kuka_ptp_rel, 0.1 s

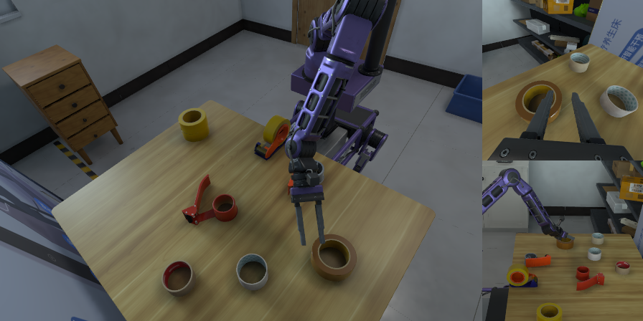R joints -44 53 -25 105 -38 -42 -142, 600 339 93, 58 58 -57, 71 -71 0, 37. Torso joints 65. Camera 916 480 780, -44 -51 -74, -67 73 -11

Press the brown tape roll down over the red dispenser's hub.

PTP_REL {A1 -0.07, A2 -0.02, A3 0.04, A4 -0.05, A5 0.07, A6 0.12, A7 -0.01}
